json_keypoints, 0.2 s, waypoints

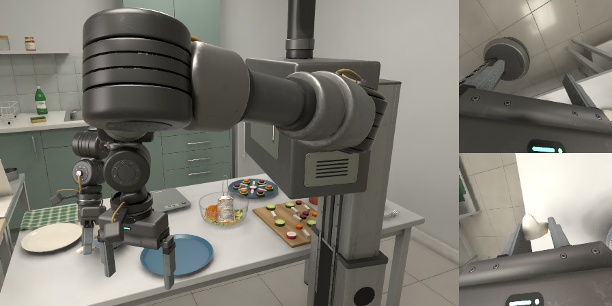R 595 -144 134, 13 26 -96, 27 -94 -22, 45. L 432 216 272, 0 0 -100, 87 -49 0, 110. Base. Camera 385 783 665, -20 -94 -29, -98 21 -1
{"right": {"points": [580.1, -175.6, 248.7, 586.5, -113.6, 141.1, 604.0, -174.8, 126.7]}, "left": {"points": [432.2, 215.8, 392.3, 489.1, 184.2, 272.3, 375.6, 247.5, 272.3]}, "base": [0.0, 0.0, 0.000]}

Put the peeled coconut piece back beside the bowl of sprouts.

{"right": {"points": [584.6, -189.4, 240.1, 589.9, -143.2, 126.0, 597.9, -197.9, 117.9]}, "left": {"points": [432.2, 215.7, 392.3, 489.0, 184.1, 272.3, 375.8, 247.4, 272.3]}}
